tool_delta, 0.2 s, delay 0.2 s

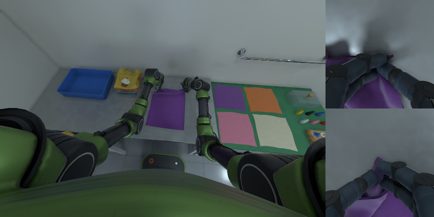R 179 730 570, -5 92 38, 68 31 -66, 0, tips 0 -9 145, 12 4 146, -12 6 147. L -30 765 597, 0 100 0, 58 0 82, 0, tips 0 5 145, 12 -1 145, -12 -9 147. Base. Head 5 62. Camera 784, 0 88 47, 100 0 0

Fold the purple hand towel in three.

R502499502499500501501t500516492i500488494m500487494 L504500495498502501500t500483492i500508495m500516493 B500500500
